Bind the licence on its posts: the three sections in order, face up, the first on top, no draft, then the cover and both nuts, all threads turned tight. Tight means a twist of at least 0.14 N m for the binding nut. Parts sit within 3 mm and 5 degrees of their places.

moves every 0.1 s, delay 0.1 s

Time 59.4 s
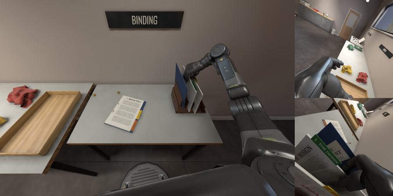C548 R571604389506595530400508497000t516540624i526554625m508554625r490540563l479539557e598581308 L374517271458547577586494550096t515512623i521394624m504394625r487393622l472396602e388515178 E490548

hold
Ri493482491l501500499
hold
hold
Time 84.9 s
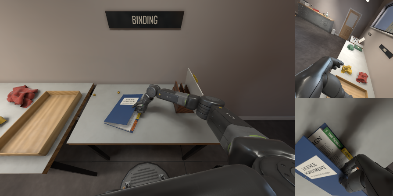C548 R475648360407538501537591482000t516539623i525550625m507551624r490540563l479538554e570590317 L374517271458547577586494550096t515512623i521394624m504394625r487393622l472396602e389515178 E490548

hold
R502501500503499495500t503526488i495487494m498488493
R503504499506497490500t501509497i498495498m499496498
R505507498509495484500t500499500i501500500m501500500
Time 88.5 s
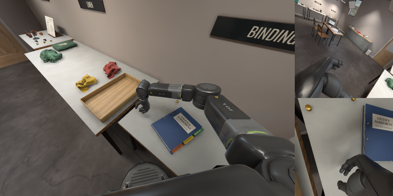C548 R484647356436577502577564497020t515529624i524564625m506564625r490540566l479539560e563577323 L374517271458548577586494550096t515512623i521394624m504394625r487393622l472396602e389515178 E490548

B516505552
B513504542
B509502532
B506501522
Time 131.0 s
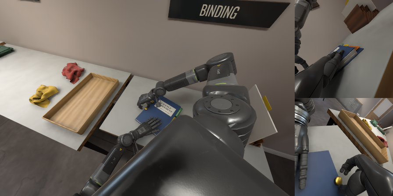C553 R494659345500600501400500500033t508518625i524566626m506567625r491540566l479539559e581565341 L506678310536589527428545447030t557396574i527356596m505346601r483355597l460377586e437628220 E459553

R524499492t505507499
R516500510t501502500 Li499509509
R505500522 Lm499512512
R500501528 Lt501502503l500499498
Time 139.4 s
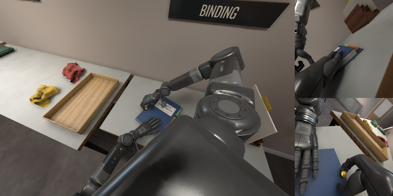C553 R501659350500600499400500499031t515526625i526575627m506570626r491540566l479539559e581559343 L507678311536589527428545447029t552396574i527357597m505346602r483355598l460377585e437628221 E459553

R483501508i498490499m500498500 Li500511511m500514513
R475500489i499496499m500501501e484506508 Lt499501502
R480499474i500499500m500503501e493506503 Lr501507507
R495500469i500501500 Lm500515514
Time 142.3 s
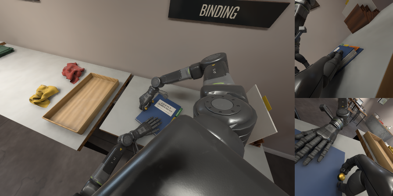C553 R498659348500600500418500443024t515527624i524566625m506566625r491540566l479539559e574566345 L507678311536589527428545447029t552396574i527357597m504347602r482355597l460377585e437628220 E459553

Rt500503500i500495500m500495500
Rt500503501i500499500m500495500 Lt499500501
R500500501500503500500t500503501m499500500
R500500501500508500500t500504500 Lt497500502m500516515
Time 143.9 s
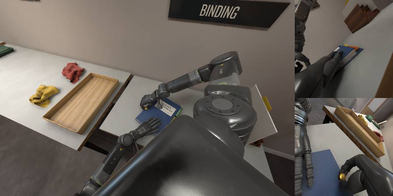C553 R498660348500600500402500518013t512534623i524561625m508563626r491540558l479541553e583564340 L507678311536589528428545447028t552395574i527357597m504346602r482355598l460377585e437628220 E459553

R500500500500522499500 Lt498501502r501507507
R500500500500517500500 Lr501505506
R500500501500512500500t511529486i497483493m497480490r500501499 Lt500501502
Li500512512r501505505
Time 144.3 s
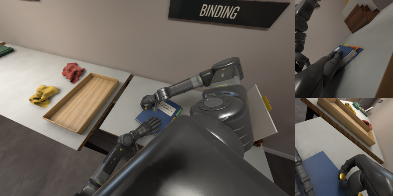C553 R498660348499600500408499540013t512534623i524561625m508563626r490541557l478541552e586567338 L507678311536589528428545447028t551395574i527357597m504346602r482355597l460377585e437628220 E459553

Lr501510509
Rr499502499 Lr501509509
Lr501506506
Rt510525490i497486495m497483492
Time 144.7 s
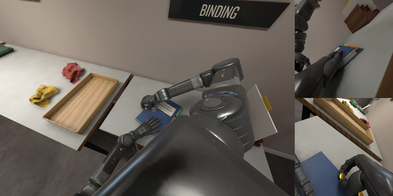C553 R498660348499600500409499542013t513534623i525561625m508563626r490543556l478542551e586568337 L507678311536589528428545447028t551395574i527357597m504347602r483355598l460377585e437628220 E459553

Rt504511497i498494498m498493497r500499500
Rt500499500i500501500m501500500r501499500
Ri500501500m501502500
Rt500498500i500502500m501502500 Li500512511
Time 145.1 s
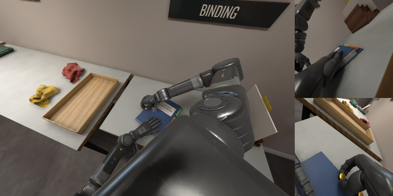C553 R498660348500600500409500542016t512532624i525563626m508564626r491542556l478542551e586568338 L507678311536589527428545447029t551395574i527356597m504347602r483355597l460377585e437628220 E459553

Rt500498500i500502500m500502500
Rt500495500i500504500m500503500r500500501
Rt501494500i499506499m499505499r500499504l500500503 Lm500516514r500506506
Rt502495500i499506499l500499503
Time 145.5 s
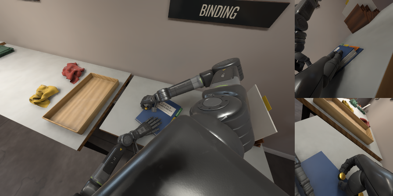C553 R498660348500600500409500542024t513528624i525567625m508568626r491542557l478541552e585568338 L506678311536589528428545447028t551395574i527357597m504347602r482355597l460377585e437628220 E459553

Rt502497501i499503500m499501500r499499507l501498506
Ri499500500m499499500l500498504
Rr499499504l500500503
Rt501499500i500499500r500500502l500500502
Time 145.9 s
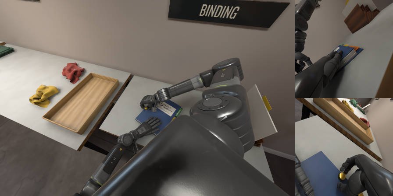C553 R498660348500600500409500542029t514525624i524569625m507569625r490540564l478540558e585568338 L506678311536589527428545447028t551395574i527357597m504347602r482355597l460377585e437628220 E459553

Rr500500502
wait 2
R499500500500491499500l500499501
R499500500499483499500
R499500501499477500500
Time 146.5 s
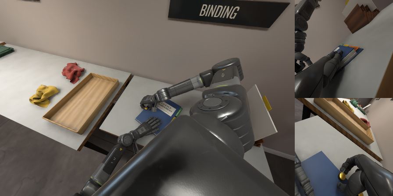C553 R498660347501600500406501535029t515525624i524569625m507569625r490540566l478539559e585566338 L506678311536589527428545447028t551395574i527357597m504347602r482355597l460377585e437628220 E459553

R498500501500477500500 Li501512512
R498500501500478500500 Lm501516515
R499500501500480500500
R499500502500481500500
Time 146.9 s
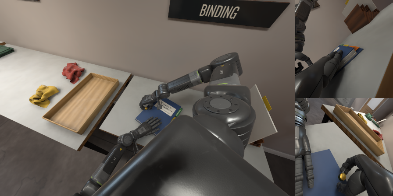C553 R498660348501600500400501506029t515525624i524569625m507569625r490540566l478539560e581562342 L506678311536589527428545447028t551395574i527356597m504347602r482355597l460377585e437628220 E459553

R499499501500482500500 Lr501506507
R498499500500481500500
R499500500500480500500e499510499
R499500501500470500500
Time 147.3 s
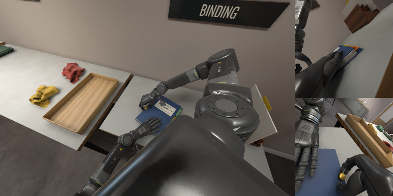C553 R498660348501600500402501482029t515525624i524569625m507569625r490540566l478539560e579563343 L507678311536589527428545447029t551395574i527356597m505347602r483355597l460377585e437628220 E459553

R499500501500461500500 Lr500506506
R497499500499467501500
R497499500
Li500512511
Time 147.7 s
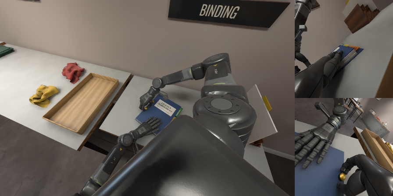C553 R498659348500600500417500443029t515525624i524569625m507569625r490540566l478539560e575567344 L507678311536589527428545447029t551395574i527356597m505347602r483355597l460377585e437628220 E459553

Lm500516515
hold
R499500501t500504500i500496500m500495500
R500501502
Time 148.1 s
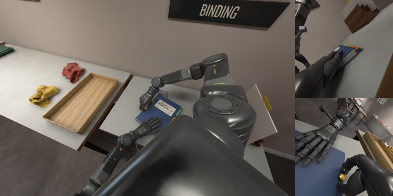C553 R498659348500600500418500443029t515525624i524569625m507569625r490540566l478539560e575567344 L506678311536589527428545447028t551395574i527357597m504346602r482355597l460377585e437628220 E459553

Rt500504500i500496500m500495500
R500501501t500504500i500496500m500495500
R499501501500502499500t500504500i500496500m499500500
R499501501500506499500i500495500
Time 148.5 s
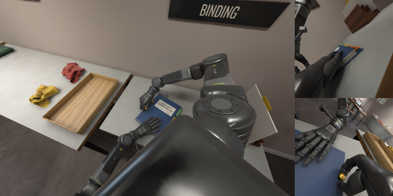C553 R498659348500600500418500443019t515530624i524564625m507564626r490540566l478539560e575567344 L507678311536589527428545447028t551395574i527357597m504346602r482355597l460377585e437628220 E459553

R500500501500513500500t500504500i499501500m500501499 Li500512512
R500500501500519500500t500504500i499501500 Lr500506507
R500500501500523500500t501510497i498494498m500494498r500500499l501501499
R500501500500525500500t503520492i498485495m499488495r500500497l501501497
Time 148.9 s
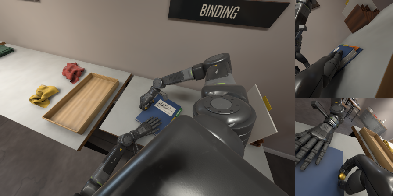C553 R498659348500600500409500460017t515533625i524565626m506565625r490540566l478539560e578565343 L507678311536589527428545447029t551395574i527356597m504346602r482355597l460377585e437628220 E459553

R500501500501525500500t503523490i498483495m499487495 Lt500501501m500517515r500505505
R500500501501524499500t504522491i498485495r500500497l501500497
R500500501500522499500t505524490i497485495m500488495r500500497l501500498
R499500501499521500500t507527488i496484494m500486494l501500498 Lt500501502r500506506
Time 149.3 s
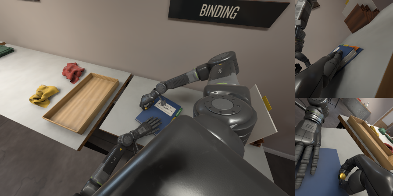C553 R499660348501600500400501491012t512535623i525562625m505563625r490540562l479539556e581562342 L507678311536589527428545447028t551395574i527356597m504347602r482355597l460377585e437628220 E459553

R499500501499520500500t509528487i496483493m500485493r500500497l500500498e510508492
R500500501500517500500t511528487l500500498
R500500501500512500500i496484494r500501497l500500498
R500500502500507500500
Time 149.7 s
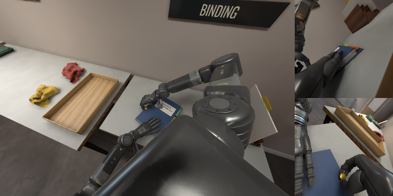C553 R498660347500600499401500515011t510536623i525561625m506563625r490540559l479540554e584565339 L507678311536589527428545447028t551395574i527356597m504347602r482355597l460377585e437628220 E459553

R499500502500504499500t513528487m500484493r500501498l500501498
R499500502501504499500
R499500502501504499500
R500500502500503500500i496483493r500501499l500501499 Li500513511
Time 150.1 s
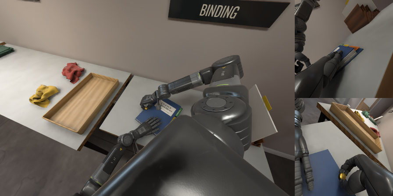C553 R498660348500600500402500521012t511535623i525561625m507563625r490541557l479540552e585566339 L507678311536589527428545447028t551395574i527356597m504347602r482355597l460377585e437628220 E459553

hold
Lt500501501r501506507
Rt512528486m498483492r499501499 Li500513512
Li500512511
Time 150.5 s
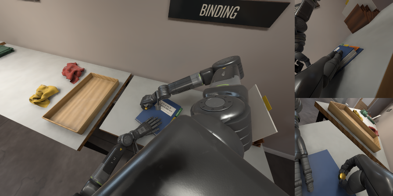C553 R498660348500600500402500522012t512535623i524562625m506563625r490542556l478541551e585566338 L507678311536589527428545447028t551395574i527357597m504347602r482355598l460377585e437628220 E459553

Rt510522491i497487495m499487494 Lm500516514r500506506
Rt503508498i499495499m501497499r501500500 Li500512512r500505505
Rt499500500i501500500m502502500
Rt499499500i500501500m501502500 Lr500506506
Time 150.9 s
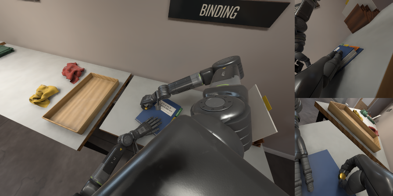C553 R498659348500600500402500522013t513534623i525562625m506563625r490542556l478541551e585566338 L507678311536589527428545447028t550395574i527357596m504347602r482355597l460377585e437628220 E459553

R499500501t499499500i500502500m501502500 Li499513512m500516515
Rt500498500i499502500m501502500
Rt500493500i499505500m501506500r499499502l500499501
Rt501492500i499506499m500506500
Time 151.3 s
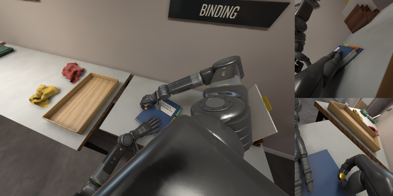C553 R499659348500600500403500523020t512531624i525566626m507567625r491542556l478541551e585566338 L507678311536589527428545447028t550395574i527357597m504347602r482355597l460377585e437628220 E459553

Rt502494500i499505499m499504500r499498506l500498505
Rt502497501i499502500m499499500 Li500513512
Ri500499500
Rr500500502l501499503
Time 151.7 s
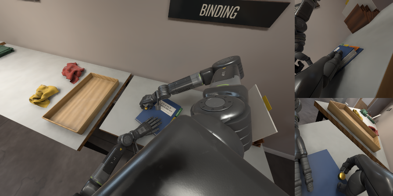C553 R498659348500600500403500523030t514525624i524570625m506569625r490540562l478539556e585566338 L506678311536589527428545447028t550395574i527357597m504347602r482355597l460377585e437628220 E459553

Rt501500500r500500502
Rl501500502
Rr500500502l501500502
Rr500500502 Li499513513
Rr500500502l500500501
hold
R499500500500496499500
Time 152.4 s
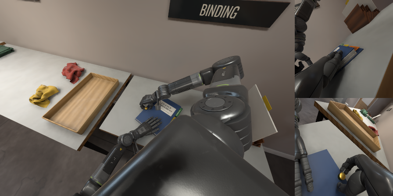C553 R499659348500600500403500523029t515525624i524569625m506569625r490540566l479538559e585566338 L506678311536589527428545447028t550395574i527356597m504347602r482355597l460377585e437628220 E459553

R499500500500489499500 Li500512512
R499500501500483500500
R498500502500480500500e488489510
R498500502500479500500 Li500513512
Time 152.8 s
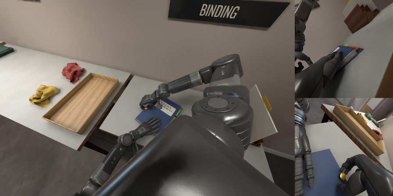C553 R499660348500600500400500507029t515525624i524569625m506569625r490540566l479538559e582563341 L506678311536589527428545447029t550395574i527356597m504347602r482355597l460377585e437628220 E459553

R498500502500478500500 Lr501506507
R498500501500477500500e496508501
R498500500500475500500 Li500512512
R498500500500470500500 Lr500506506
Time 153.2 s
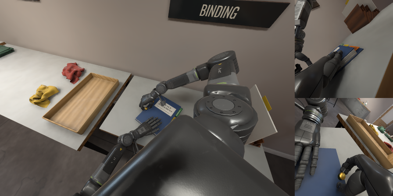C553 R498660348501600500402501478029t515525624i524569625m506569625r490540566l479538559e580565342 L507678311536589527428545447028t550395574i527357597m504347602r483355597l460377585e437628220 E459553

R498499500500465500500 Lt501501502r500505506
R497499500499473501500 Li500511511
Li500512511
Lt500501502r500510509
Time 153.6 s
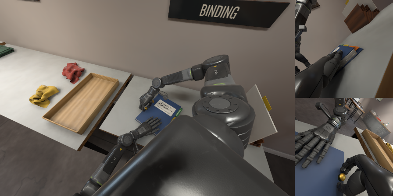C553 R498659348500600500418500443029t515525624i524569625m506569625r490540566l479538559e575568344 L507678311536589527428545447029t551395574i527356597m504347602r482355597l460377585e437628220 E459553

Lr500510509
Lr500509508
R499500501t500504500i500497500m500496500 Lr500506505
R500500502 Lt500501501m500516515
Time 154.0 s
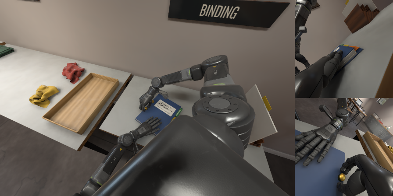C553 R498660348500600500418500443029t515525624i524569625m506569625r490540566l479538559e575568344 L506678311536589528428545447028t551395574i527357597m504347602r482356598l460377585e437628220 E459553

R501500502501500499500t500504500i500497500m500495500
Rt500504500i500497500m500495500 Lr501507507
R499500500500502500500i500497500m500498500
R499500500500507500500t500503500i500496500m500501500
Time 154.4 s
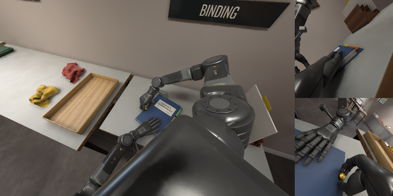C553 R498660348500600501418501443020t515530624i524565625m506564626r490540566l479538559e576568344 L507678311536589527428545447028t551395574i527357597m504346602r482356597l460377585e437628220 E459553

R500500500500512500500t500504500i500496500
R500500500500517500500i499501500m500501500
R500500500500520500500t500507498i499497499m500495498r500500499
R499500501500521500500t501513496i498493498m500491497r500500497l501501498
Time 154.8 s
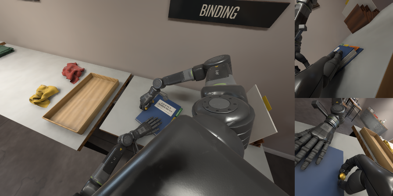C553 R498660348500600500409500459017t515533625i524564625m506566626r490540566l479538559e579566342 L507678311536589527428545447028t551395574i527357597m504346602r483356597l460377585e437628220 E459553

R499500501500521500500t502515494i499491497m500490496
R499500501500521500500t503517494i498489497m499489496r500500497l501501497e505491499 Li499512511r500507508
R499500501500521500500t504520492i498489496m499488495r500500497
R499500501500521500500t505521492i498488496l501500498
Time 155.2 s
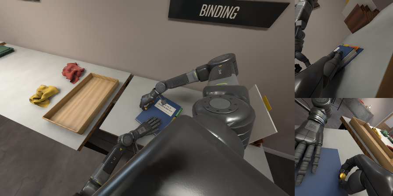C553 R499660348500600500401501489013t513535623i524562625m506564625r490540562l479540556e581563342 L507678311536589527428545447028t550395574i527357597m504347602r482355597l460377585e437628220 E459553

R499500501500521500500t507524489i497487495m500486494r500500497l500500498e508503494 Lr500506507
R499500501500522500500t509527488i497486495m500485493l500500498 Li500512512
R499499501500519500500t509529487m499484493r500501497l500500498
R499499502500513500500t510528487r500501497l500501498 Lr500505506
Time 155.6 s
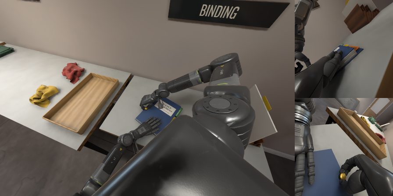C553 R498660347500600500401500513012t511535623i524561624m507564625r490540560l479540554e584565339 L506678311536589528428545447028t550395574i527357597m504346602r482355597l460377585e437628220 E459553

R499499502500507500500l500501498
R499499502500505500500 Lr500506507
R499499502500504499500t511528487i497486495r500501499l500501499 Lm500517515r501509509
R499499502500504499500 Lr500506506
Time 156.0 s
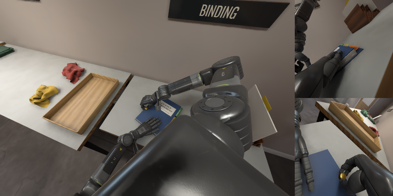C553 R499660347500600500403500523012t511536623i525561625m505564625r490541557l478541552e585566338 L506678311536589528428545447028t550395574i527356597m504346602r482355598l460377585e437628220 E459553

R499499502500503500500 Lm500517514r501509509
Rt511528487i496485494r500501499l500501499 Lr500506506
Lr500504504
Lm500518515
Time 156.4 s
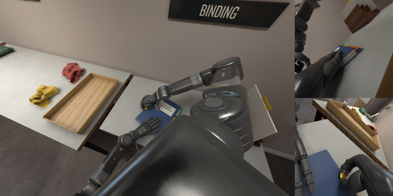C553 R499660347500600500403500525011t512536623i525561625m505563625r490542556l478542551e585567338 L506678311536589528428545447028t550395574i527357597m504347602r482355598l460377585e437628220 E459553

Lr500505505
Rt510523490i497488495m500487494 Lm500518516
Rt504509497i498495498m500495498
Rt500499500i500501500m500501500
Rt498499500
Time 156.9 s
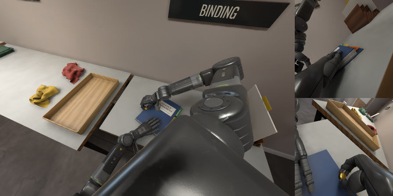C553 R499660347500600500403500526014t514535623i525562625m505564625r490543556l478542551e585567338 L506678311536589527428545447028t550395574i527356597m504347602r482355597l460377585e437628220 E459553

Rt498499500i500502500m500502500
Rt499499500i500502500m500502500
R499500501t499494500i500505500m500505500r500500501l500499501
Rt501491500i499506500m501504500r500500503l500498503 Lm500518517
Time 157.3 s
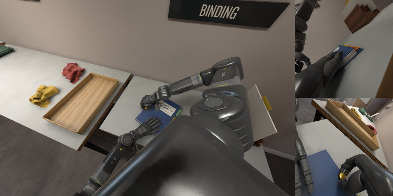C553 R499660348500600500403500526018t513533624i526565625m505566625r490543556l478542551e585567338 L506678311536589527428545447028t550395574i527356597m504347602r482355597l460377585e437628220 E459553

Rt502493500m501502500r500499504l501498505
Ri499500500m501500500r500498507l501499503 Li500512511
Rl501498503 Lm500518516
Rr499501503l501498503 Lm500517516
